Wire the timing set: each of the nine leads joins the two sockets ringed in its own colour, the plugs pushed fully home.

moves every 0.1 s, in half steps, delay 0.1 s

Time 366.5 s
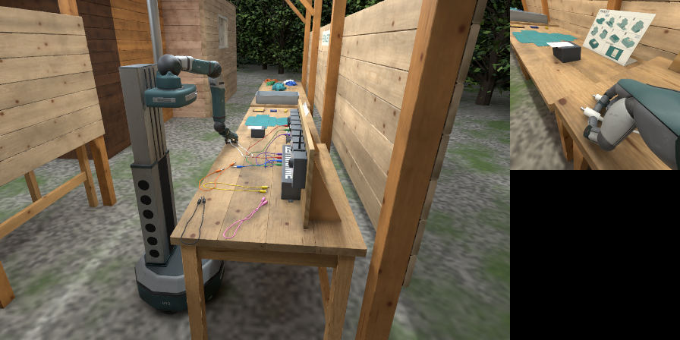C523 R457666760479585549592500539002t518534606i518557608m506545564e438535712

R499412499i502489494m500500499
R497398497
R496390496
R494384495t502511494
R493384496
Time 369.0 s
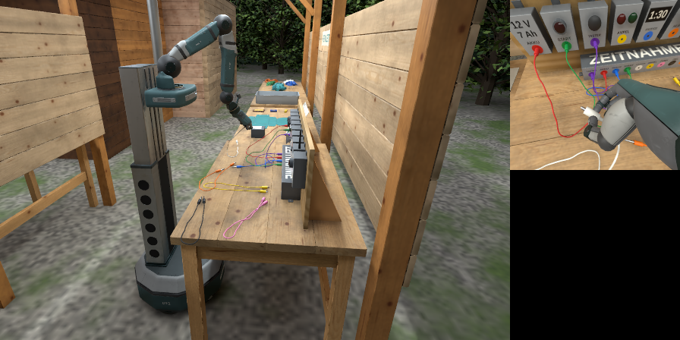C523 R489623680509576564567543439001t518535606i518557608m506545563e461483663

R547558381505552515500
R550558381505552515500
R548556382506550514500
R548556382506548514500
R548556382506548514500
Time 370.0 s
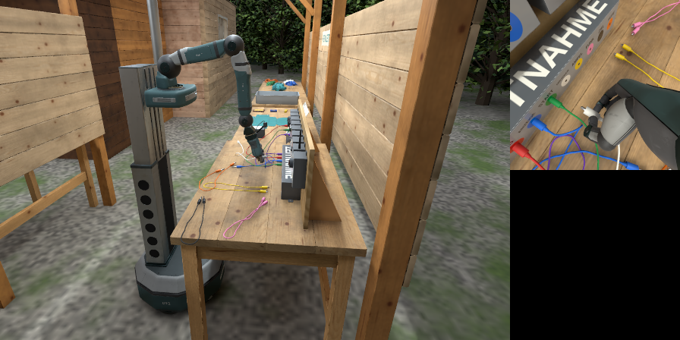C523 R515651627540574554495560421001t518535606i518557608m506545563e475508627

R540548466
R537544482500504500500
R529534491
hold
hold
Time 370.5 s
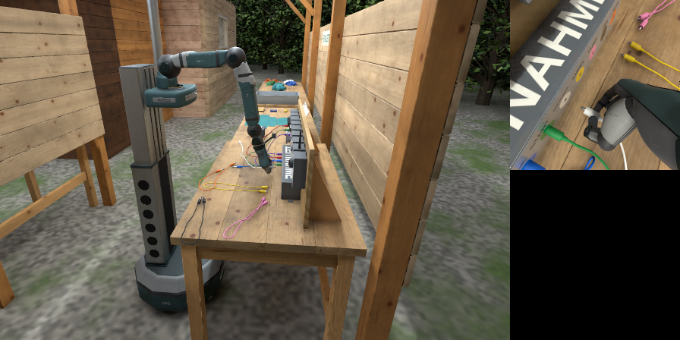C523 R522659624541574553492561421001t518535606i519557608m506545563e476519624

hold
hold
R500500500
hold
hold
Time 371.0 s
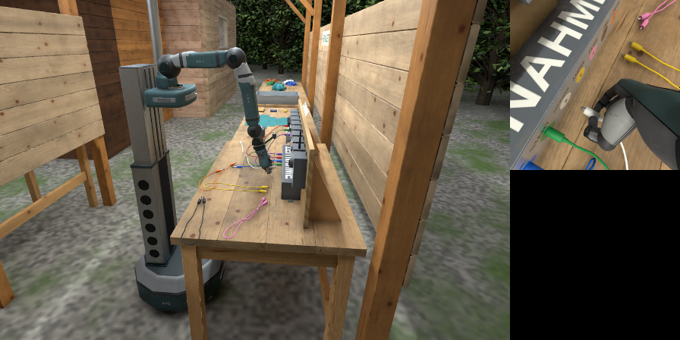C523 R522659624541574553492561421001t518535606i519557608m506545563e476518624

R508502499500496503500
R523506499499492507500
R531508498499490510500
R532508497498490509500
R527506497499492504500
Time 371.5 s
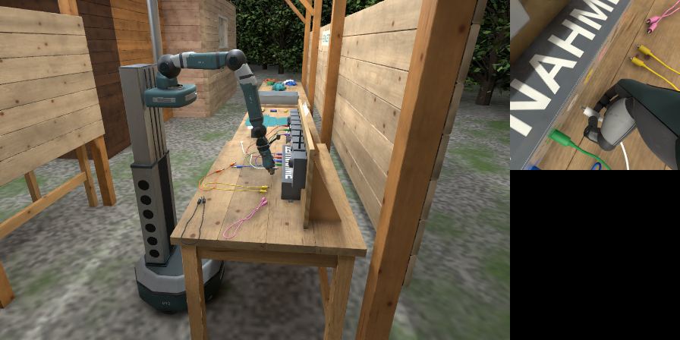C523 R528661623533577555494560420001t518535606i519557608m506545563e477521624

R518502497
R511496499
R507494501
R503492500
R501492496
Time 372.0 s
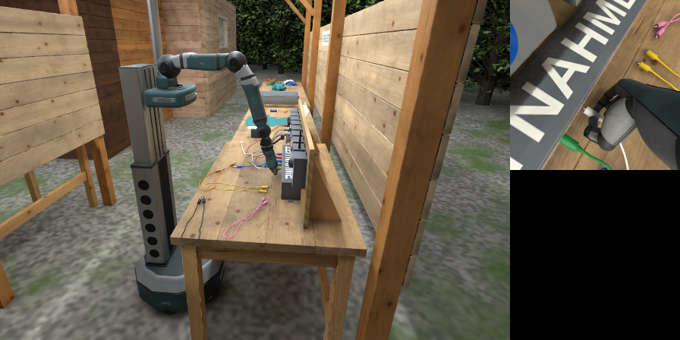C523 R529660623533577555495560420001t518535605i518557608m506545563e477522625

R502496494t501510495i502488493
R502504494
R504506498
R507502504500500500500
R509496505
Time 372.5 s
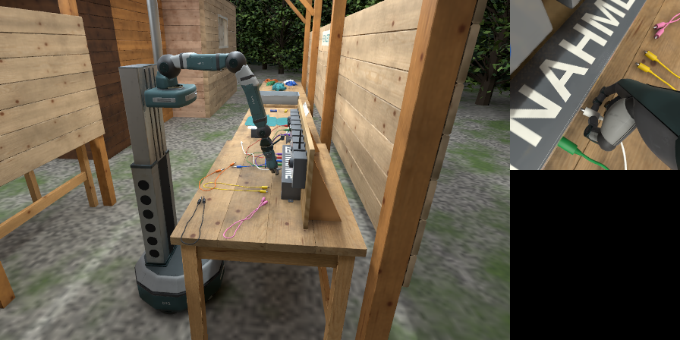C523 R529661623532577555494560420001t517535605i523557608m506545563e477523624

R511494502
hold
R511496499
hold
R510496501
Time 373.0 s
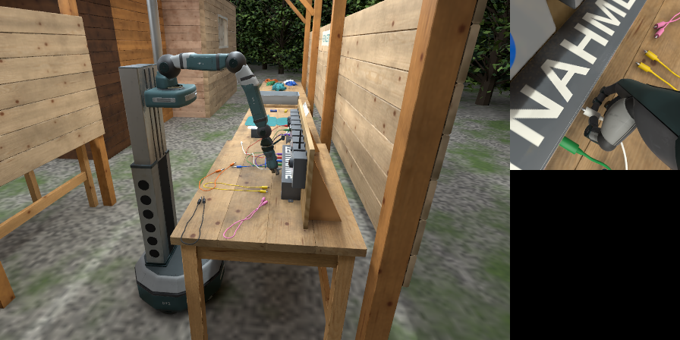C523 R530661623532577555494560420001t517535605i523557608m506545563e477523624

Rt503511496i499487492
R509494502500500500500t504518491i500481487
R506496502t505523486i503477482
R504498501501502501500t505524485
hold
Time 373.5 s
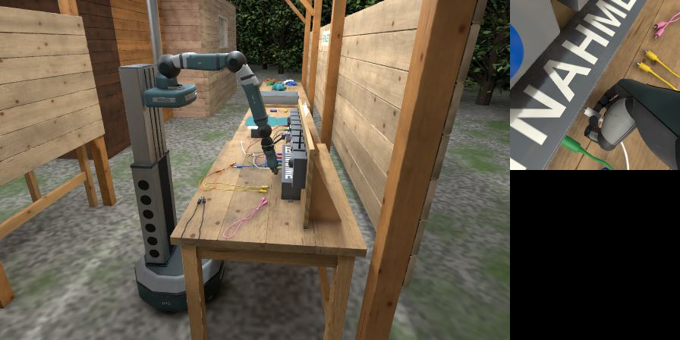C523 R530660623532577555492560421000t517536605i519557608m506545563e477522625

R510496501500500500500
R516496500i505477482
R521496500
R525496498
R525494498
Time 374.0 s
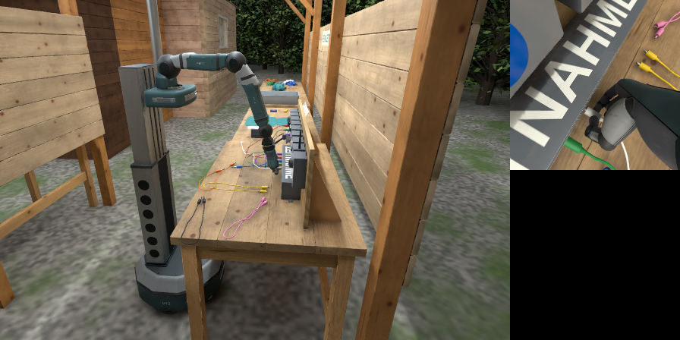C523 R531660623532577555492560421000t516536605i518557608m506545563e477523625

R524492500
R526494501
R524498503
R518500500
R517498496
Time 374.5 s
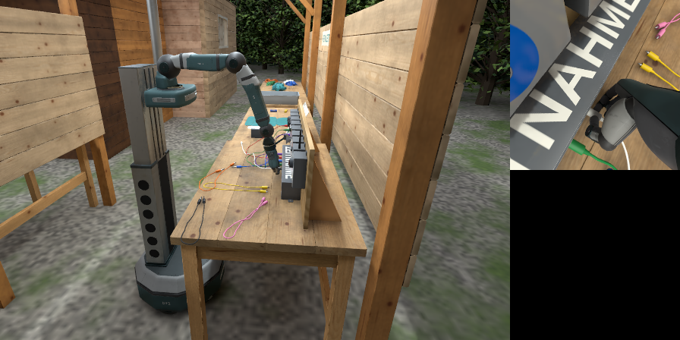C523 R532660623532577555492560421000t516536605i518557608m506545563e477524625

R517496496
R517496499
hold
hold
R513496501t504522486i505477484
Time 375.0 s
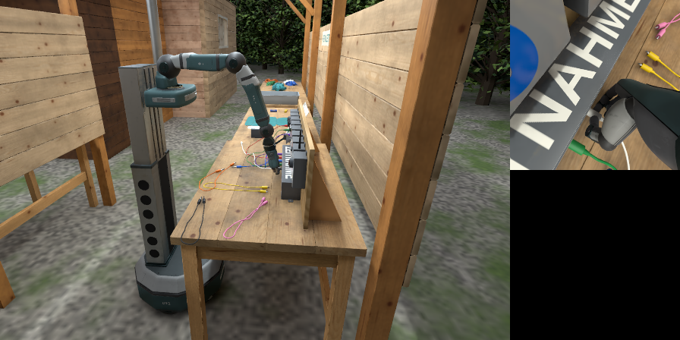C523 R532660623532577555492560421000t516536605i518558608m506545563e477524625

R508498499t504518489i504480487m500501499
R504500501t504516491i504482489
R500500500t503512494i503487493
Rt501504498i501495498m500499501
Rt499499500i500501500
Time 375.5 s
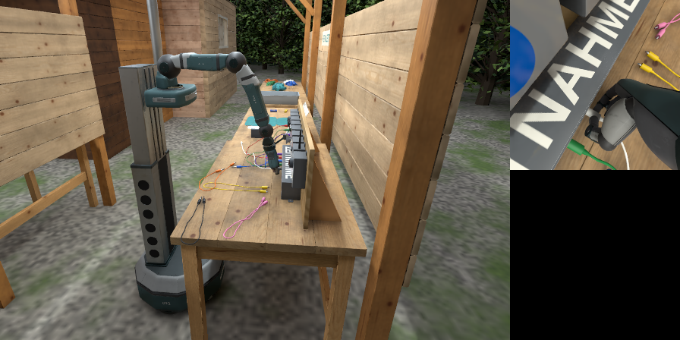C523 R532660623533577555492560421001t516535606i518558608m506545563e477523625

Rt499497501i500503500
Rt500496501i500504500
Rt501494500i500506499m500499505
R499502501t501496500i499505499m500499507
Rt501499500i499502500m500499507
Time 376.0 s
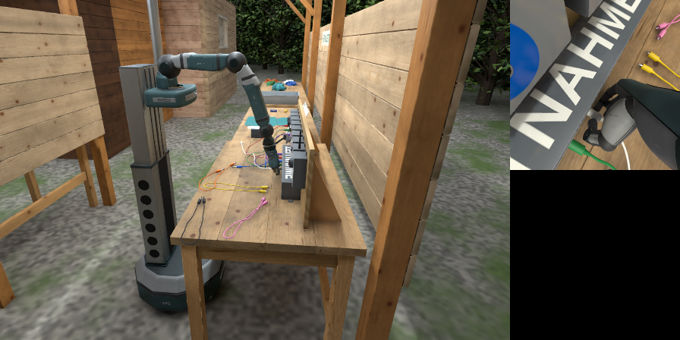C523 R532660623532577555493560420010t516529606i518565608m506543568e477523625

Rm500500506
Ri500499500
Rt501500500
hold
Rm500500501
R497498497
R481490494500502500500
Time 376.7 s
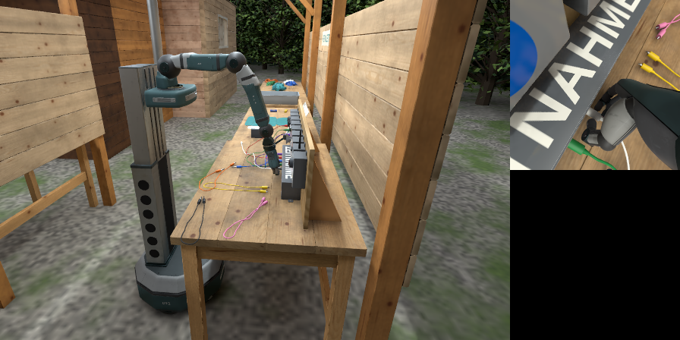C523 R532660623532577555492560420010t518529606i517565608m506543574e477523625

R463480491500504500500t500499500i500501500
R444468493500504500500
R433462500
R438442504500502500500t500499500
R451424504
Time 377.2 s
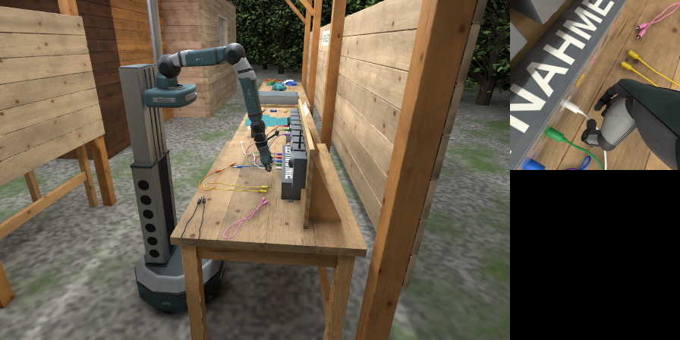C523 R517649622535577554491560421011t518528606i517566608m506543574e474510623

R462412504
R465412501500500500500
R462430480495498490500
R458454454489494479500t500501500
R459486434483492471500
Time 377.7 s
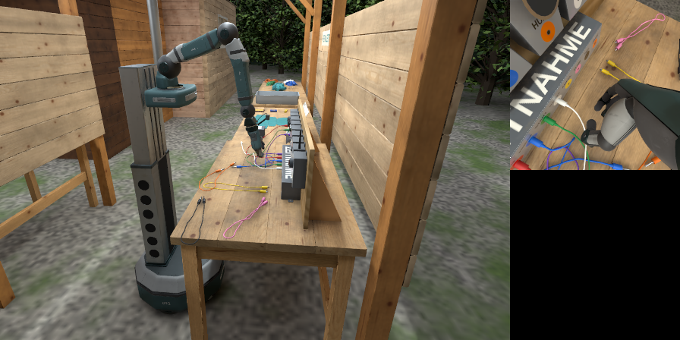C523 R508632618539576552496558418011t518528606i517566608m506543574e467491620

R462508426478492467500
R463520421473492468500
R463522419468494469500
R461522414464496468500
R459524413460496470500
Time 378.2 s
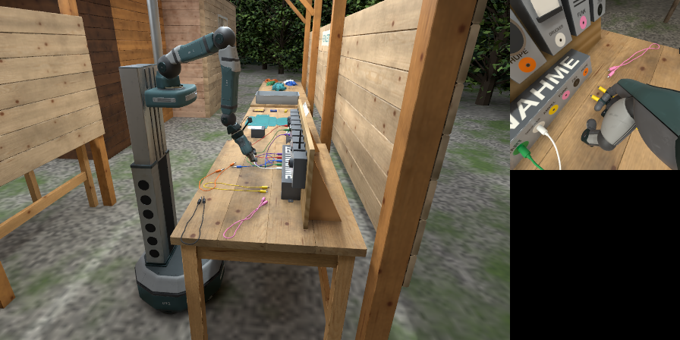C523 R500636598557574536515534407011t518529606i517566608m506543574e465501604

R461530409454498473500
R465540413453500477500
R485562436466500484500
R508582464481498491500
R520580486
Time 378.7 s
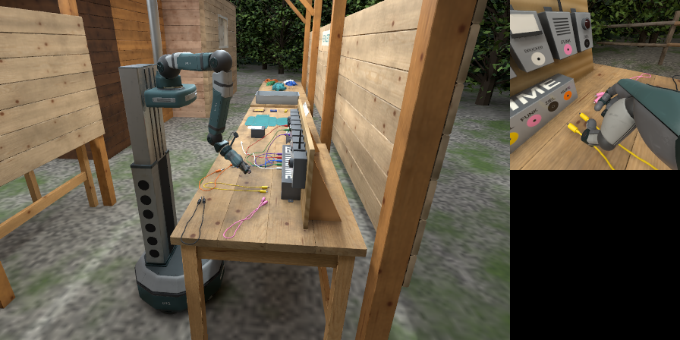C523 R495648580569571515520501402011t518529606i517566608m506543574e463526591

R518564495497498500500
R511536497
R503514497500500500500
hold
hold
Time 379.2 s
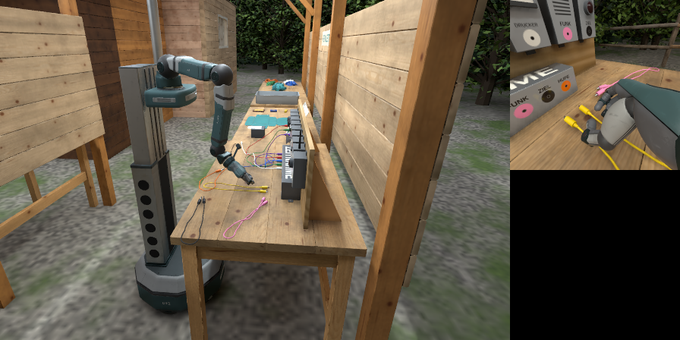C523 R498657579569571515521500402011t518529606i517566608m506543574e463535592

R511500499496492510500t500499500
R521500500496486520500
R528500501494482524500
R526502501494484522500
R514502499497490513500
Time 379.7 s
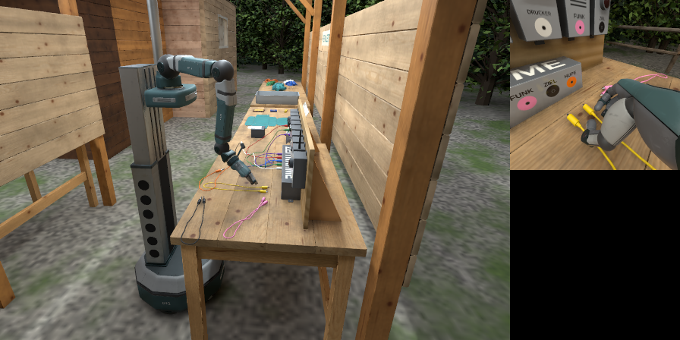C523 R502658579555581519533500406011t518528606i517566608m506543574e464529593

hold
hold
hold
R522514506494492498500t500497500i500503500
R543526512487486497500
R553534515484482494500
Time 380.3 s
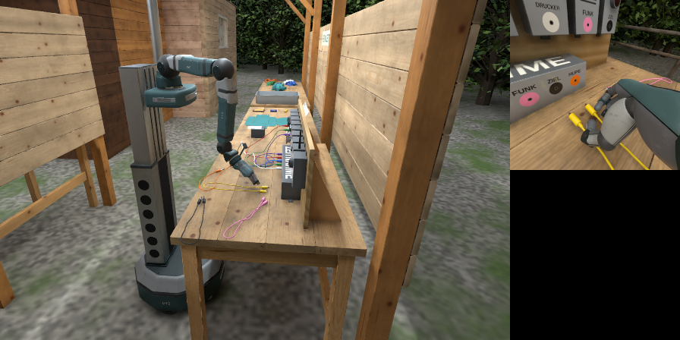C523 R505660580554582519536498407014t518527606i517567608m506543574e466532595

R548534516485484492500t499499500
R529536510491490495500
R510532504
hold
R500506500
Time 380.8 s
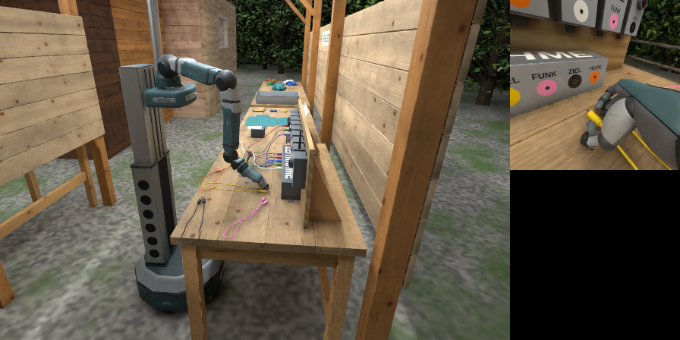C523 R513668582555582517544488411016t517525606i517569608m506543574e466542598

R500504500500500500500
Rt500505500i500495500
hold
Rt500504500i500495500
Rt500502500i500495500
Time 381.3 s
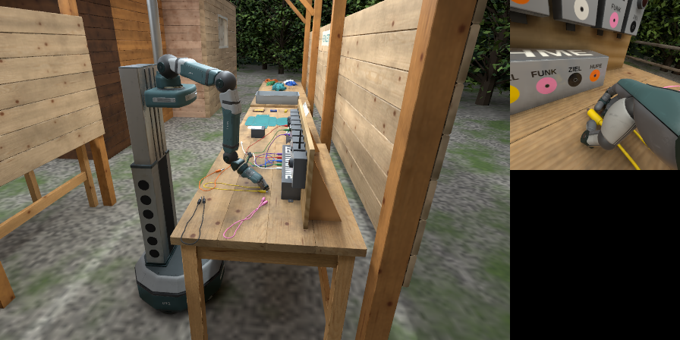C523 R513668582555582516544488411010t517529606i518564608m506543574e466543598

Rt500502500i501495500
Rt500502500i501494500
Rt500503500i501494500
Rt500499500i500499499
Rt500501499i500498498m500500499
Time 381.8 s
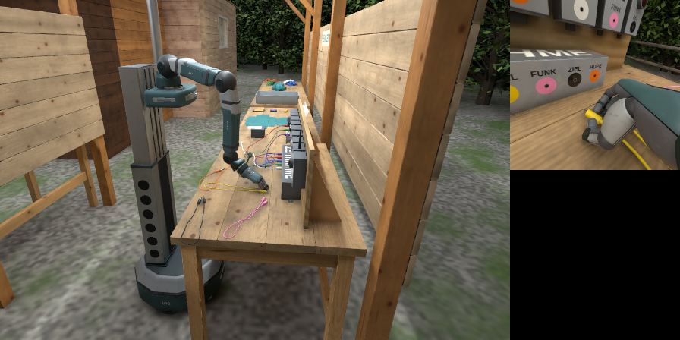C523 R513668581555582516544488411004t517531607i518558609m506543574e466543598

Rt501504498i501496497m500500497
Rt501505497
Rm500500497
Rt500505499i500494498m500500497
Rt500504499i501494497m500500497
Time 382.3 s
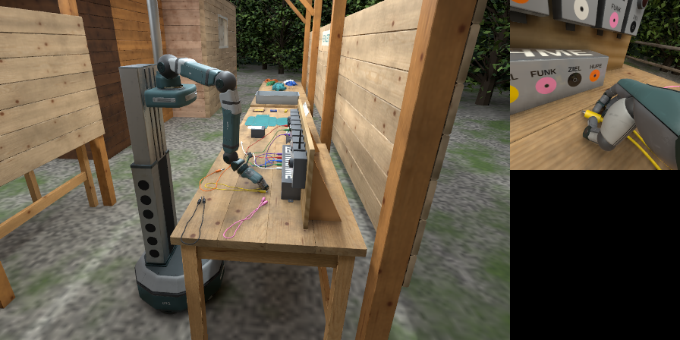C523 R513668582555582516544488411002t518534605i518558608m506543570e466543598

Rm500500497
Ri501494497m500500497
hold
Rm500500497
hold
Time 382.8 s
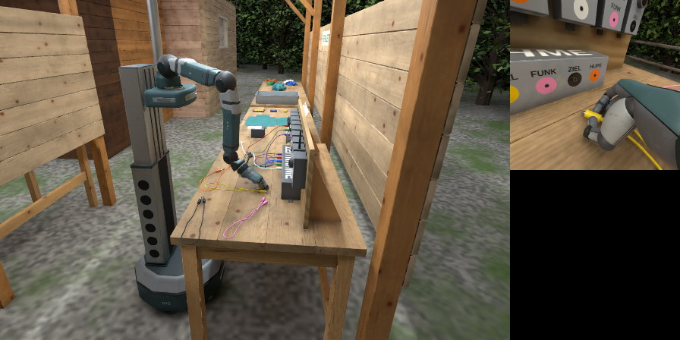C523 R513668582555582517544488411001t518534606i518558608m506543566e466543598

hold
R500504500509504505500t500503499m500501498
R500506500520510510500i501495498
R499506501520510510500t500502499m500501499
R499506501512506505500m500501500
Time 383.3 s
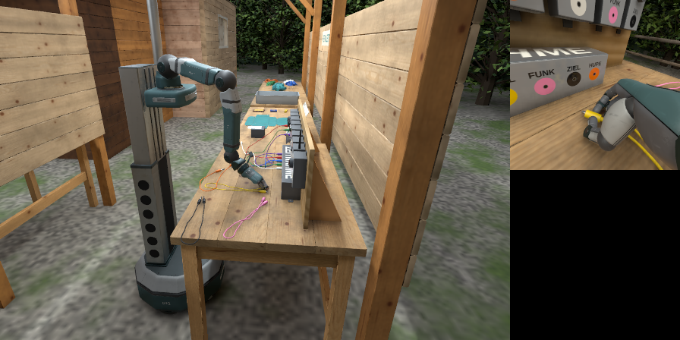C523 R513669582553582521541497409002t518534606i518558608m506544563e467540598

hold
hold
R500500500500500500500
Rm500500501
hold
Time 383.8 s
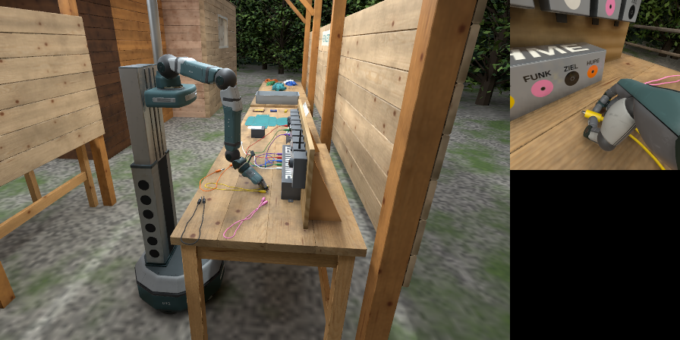C523 R513668582553582523539500408002t518534606i519558608m506545563e467539598

hold
R500500500
hold
hold
hold
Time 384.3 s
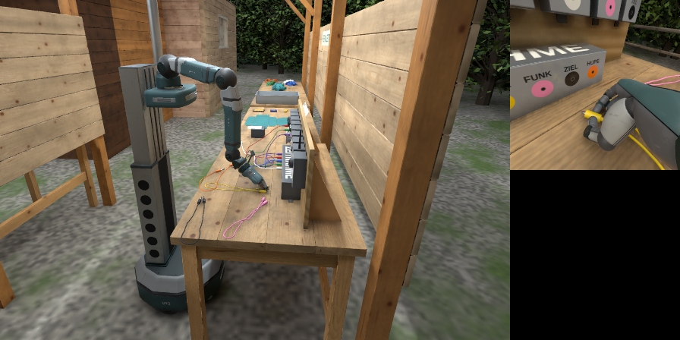C523 R513668582553582523539500408002t518534606i519558608m506545564e467539598

Rt500501499i500496498
Rt500501500i500498499
Rt500499500i500501500
Rt500497500i500503500
Rt500496500i500504500
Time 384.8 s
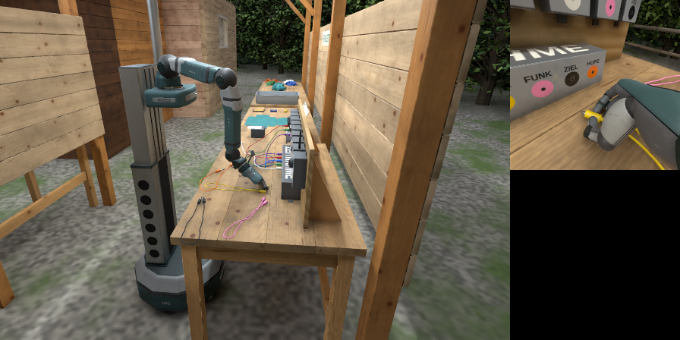C523 R513668582553582523539500408003t518533606i518558608m506545564e467539598

hold
Rt500501500i500503500m500499503
R499502499498496506500t500501500m500499506
R496506499494490513500m500500506
R496506499493486517500m500500505
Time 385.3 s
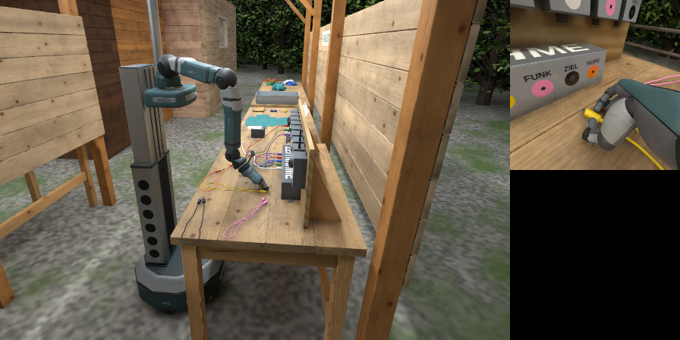C523 R513669582549584523542500409007t518531606i518563608m506544569e467539598

R496504499493486517500i499500500
R496504499494490513500
Ri499500500
Rt499500501
R499504501501500501500t499503501i500497501m500500503
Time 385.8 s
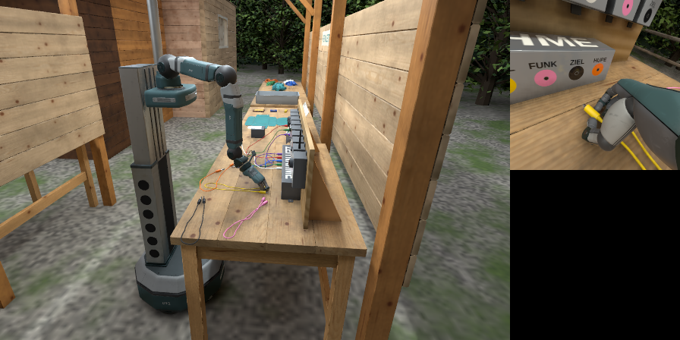C523 R512669581540589522549500413007t518531606i518562607m506544572e467536598

Rt499505501i500496501
R499504501i500495500
Rt500500499i500499499
Rt500501498i501497498m500500498
Rt500504497i501495497m500500497
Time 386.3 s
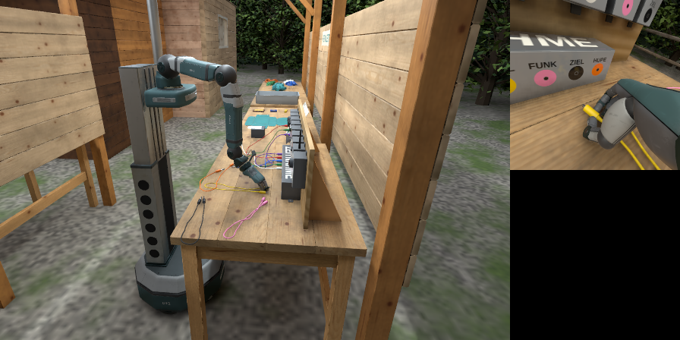C523 R512669581539589522549500413004t518533606i518561607m506544574e467536598

Rm500500497
Rt500505498m500500497
Rm500500497
Ri501495499m500500497
Rm500500497
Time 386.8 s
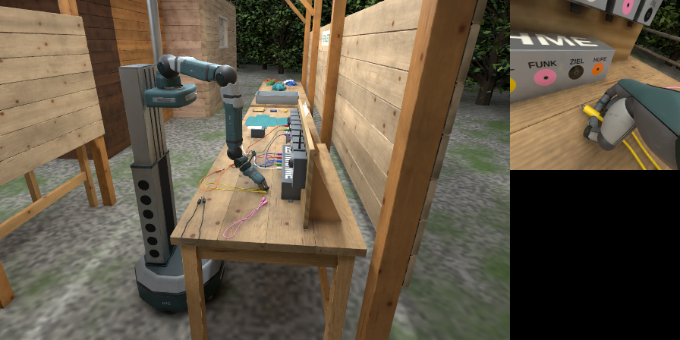C523 R512669581539589522549500413002t518534605i518560607m506544569e467536598

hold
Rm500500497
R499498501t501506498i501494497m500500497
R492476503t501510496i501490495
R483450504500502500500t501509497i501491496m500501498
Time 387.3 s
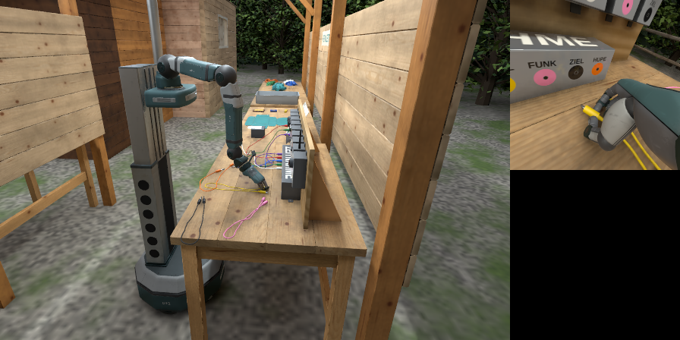C523 R511668582539589522549500413001t517535605i518559607m506544564e467534597

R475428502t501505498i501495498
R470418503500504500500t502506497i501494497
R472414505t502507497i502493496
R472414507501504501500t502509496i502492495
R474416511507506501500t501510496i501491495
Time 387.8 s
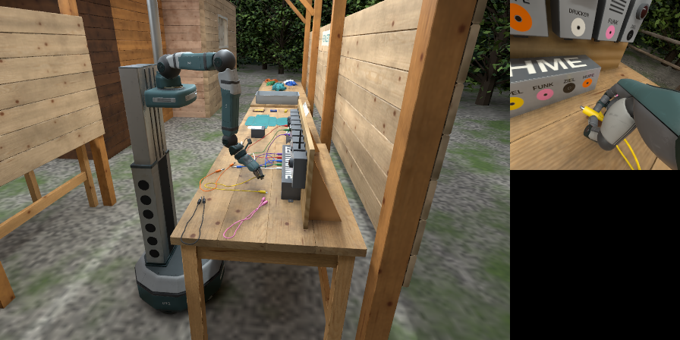C523 R504647582540589521546501411001t518535606i519559607m506545563e465513596

R482430524517510505500t501510495i501490494
R503472545535518512500i502490495
R524514567548528518500t502510495
R536540577553532525500t502508497i502491496m500500499
R537546579547534528500t502510496i502490495
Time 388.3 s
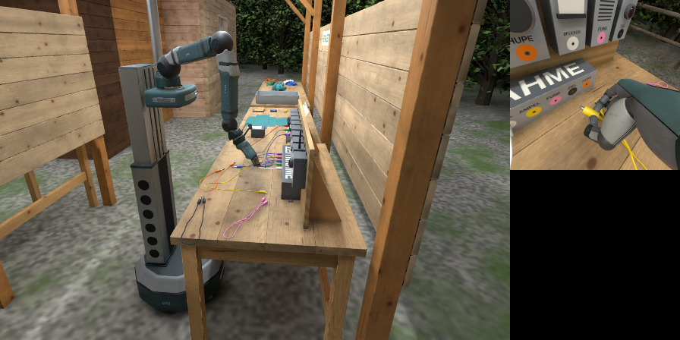C523 R505642595536584541527533409001t518536606i519558608m506545563e466503604

R536546574540534530500i501489494
R538546566532532531500t502510495
R540548546520524523500
R541546523511514512500
R539544508
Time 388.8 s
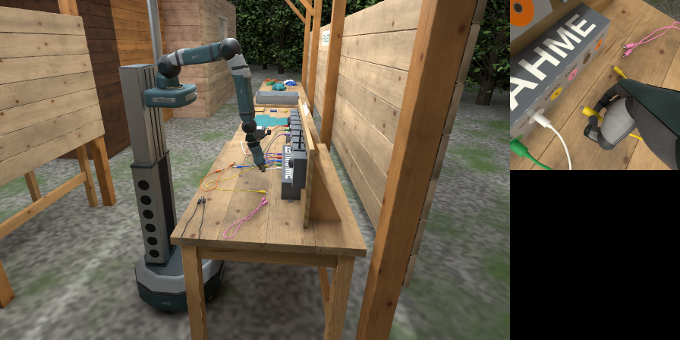C523 R515654610530579553496557418001t518536606i518558608m506545562e473513614

R533536499501500501500
R518522497t501509496i502491495
R507508498500500500500t501505498i501494497
Rt501504499i501495498
hold
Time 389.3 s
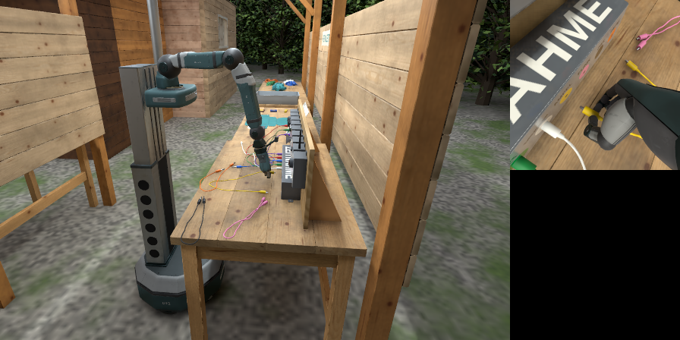C523 R520660610529579554496557418002t518535606i518558608m506545562e474519615

hold
R507500498500502500500i501495497
R520502496501506501500
R528504495503508503500
R530506497503508503500
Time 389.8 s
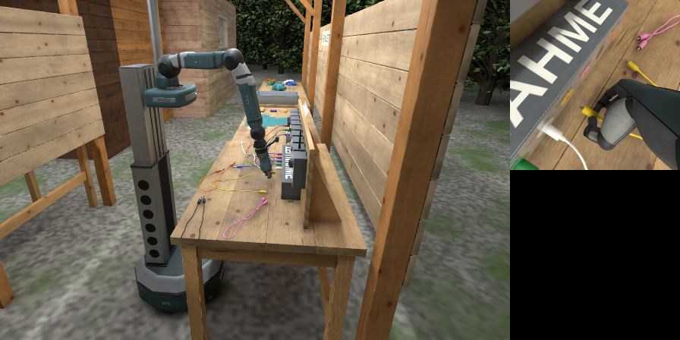C523 R523660609530579554492558419002t518535607i518558608m506545562e474521615

R525504498
R520502499
R513498498
R506494500
R503492500
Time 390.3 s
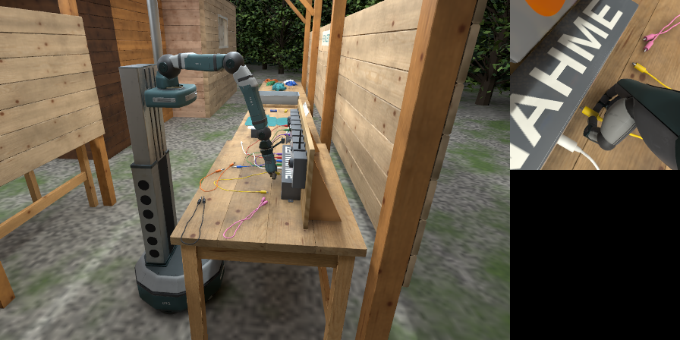C523 R527660609531579554490559420002t518535607i518558608m506545562e475523616

R501492499
R501496496
R502502494
R503506497
R504504501
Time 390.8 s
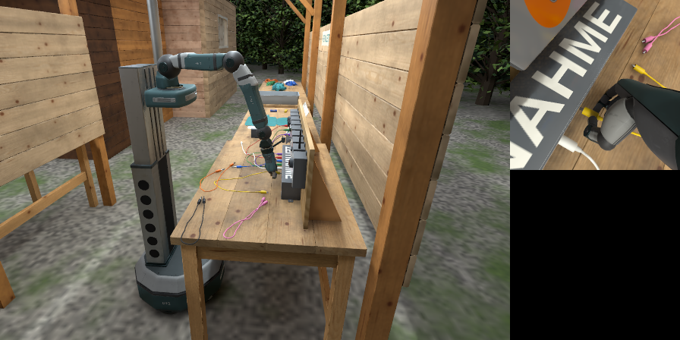C523 R528660608531579554491559419002t518535606i518558608m506545562e475523615

R506500502t502506497
R509498502t502507497i501494497
R508498499t502509496i501492496
Ri502491495
R508500499t503510495i502490494
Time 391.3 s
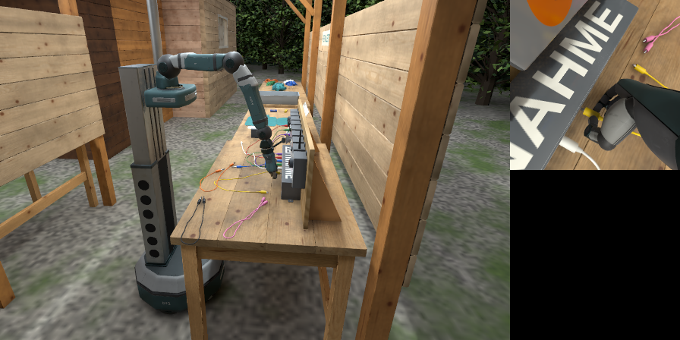C523 R528660608531579554490559420001t517536606i518558608m506545562e475523616

hold
Rt503510495
R504500501
R499500501
R493500502500500500500
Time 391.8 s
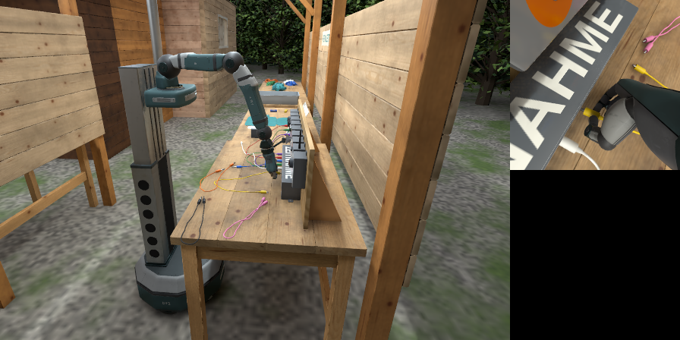C523 R528660609531579554490559420001t518536606i518558607m506545562e475523616

R489500501
R486500501t502508496i502491495
R485500502t501505498i501494497
R487500502t501504499i501496498
hold
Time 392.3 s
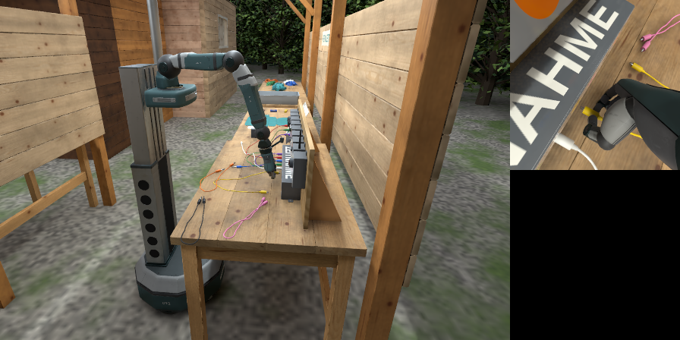C523 R525660609531579554490559420001t519535606i518558607m506545562e474521615

hold
hold
R501504501499502492500
R503508503496506483500
R504510504496506478500
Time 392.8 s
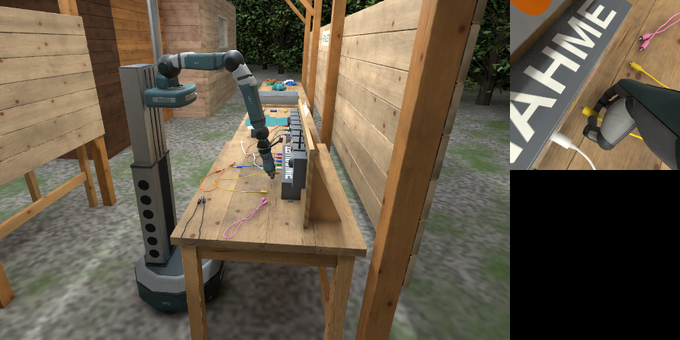C523 R525660609536577552492558419002t519535606i519559608m506545562e475522615

R506506502496506480500
R509504502498502487500
R511500499
R508494499
R506488500
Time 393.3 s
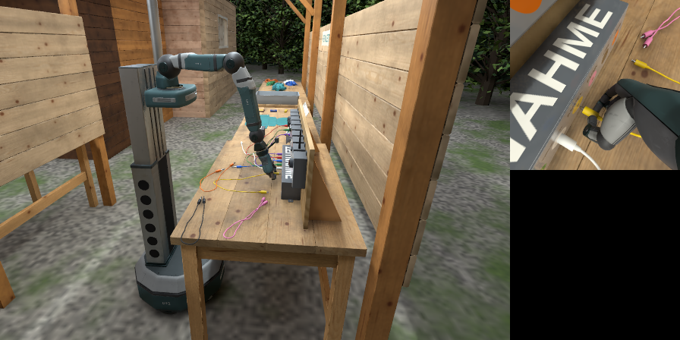C523 R528661609544575550496557418002t519535606i519559608m506545562e475523616

R501486499
R500488494
R501498493
R501508496
R501510501
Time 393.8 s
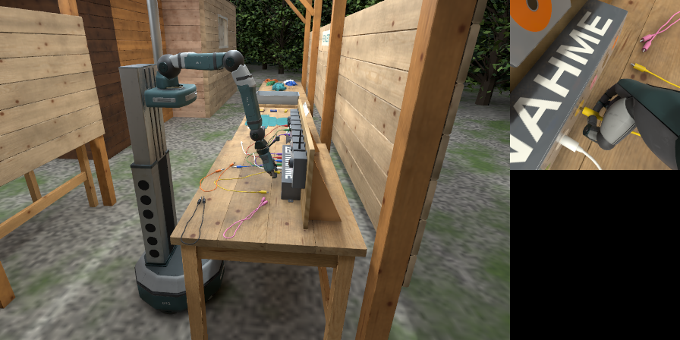C523 R528660608544575550496557418002t519535606i519559608m506545562e475522616

R504506504
R507500501
R508496499t501505498i501494497
Rt501506497i501493496
Rt501507497i501492496
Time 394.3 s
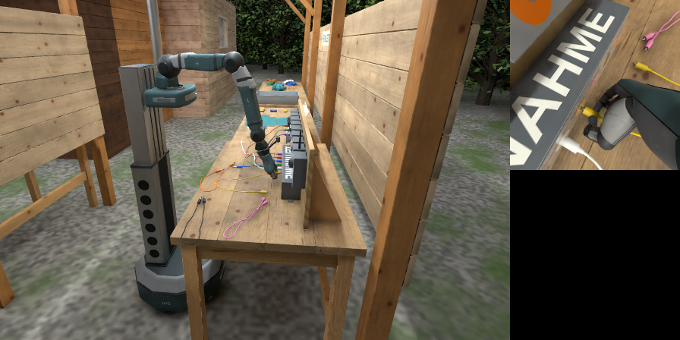C523 R528660609544575550496557418001t518535606i519559607m506545562e475523616

Rt501508496i501491495
Rt502509496i502490495
R506500500500502500500t502513494i502487493m500500501
R503500500503504503500t503520488i504481487
R503498500503506503500t504523485i505478484
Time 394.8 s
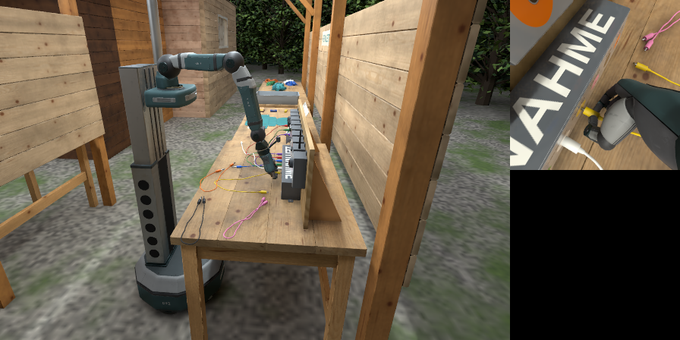C523 R529660609545574550495557418001t518536606i518558607m506545563e475523616

R504498501503504503500t504524485
R506498500
R513498498
R518498497i505477483
R521498497
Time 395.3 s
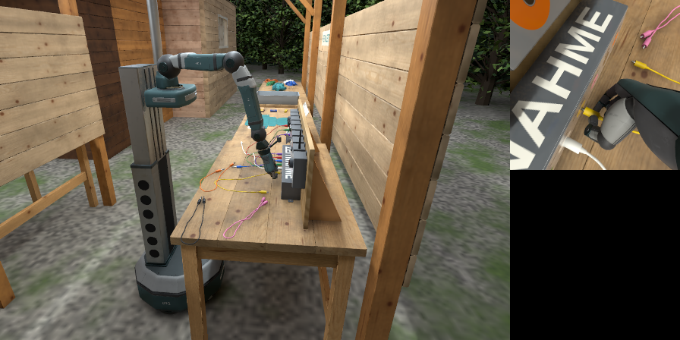C523 R529660609545574550492559419000t518536606i518559608m506545563e475523616

R524496497
R524494497
R518494500
R518496500
R518500500
